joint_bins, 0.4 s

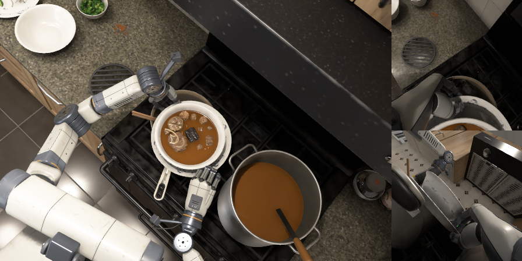R joints 31 55 -73 132 -55 -51 85, 442 -62 191, 83 19 -52, 42 38 82, 8, tips 15 35 124, 21 59 125, 4 58 125, -12 58 122, -28 61 109. L joints 55 31 -32 87 50 -102 119, 552 150 191, 24 -70 -67, -20 -71 67, 9, tips 15 -34 125, 21 -58 126, 4 -58 126, -12 -59 122, -28 -61 109. Torso joints 686. Camera 110 -116 1300, 35 14 -93, 66 -74 14

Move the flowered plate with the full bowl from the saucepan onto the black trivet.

128 128 128 128 128 128 128 0 128 134 128 128 127 128 128 128 128 128 123 128 128 122 128 128 128 128 128 128 128 128 0 128 124 127 128 132 127 128 131 127 128 135 128 128 135 128 128
